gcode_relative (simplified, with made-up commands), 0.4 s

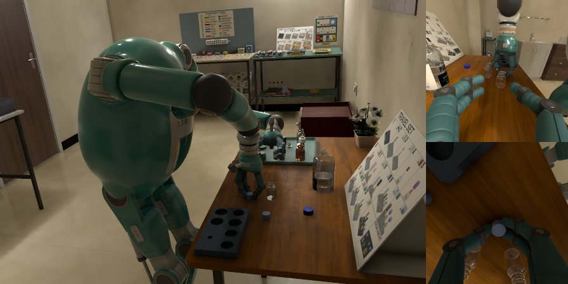R 365 -56 16, -1 0 -100, -86 51 1, 13, tips 0 -15 144, 12 16 146, -12 14 146. L 386 130 82, 4 -99 -16, -100 -4 0, 44, tips 0 31 145, 12 -30 147, -12 -30 147. Base. Camera 627 -1092 587, -32 88 -34, 95 31 -8

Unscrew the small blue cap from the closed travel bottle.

T1 G91 G1 X-0.1 Y-0.1 Z1.4 A-0.1 B-0.2 C-0.6 S0.0
T1 M100 (thumb) 0.0 -24.1 13.0
T1 M100 (index) 0.0 23.0 12.0
T1 M100 (middle) 0.0 18.4 8.7
T2 G91 G1 X5.4 Y7.4 Z2.3 A4.0 B-2.2 C-0.6 S41.7
T2 M100 (thumb) 0.0 -1.6 0.0
T2 M100 (index) 0.0 1.6 0.1
T2 M100 (middle) 0.0 1.6 0.1
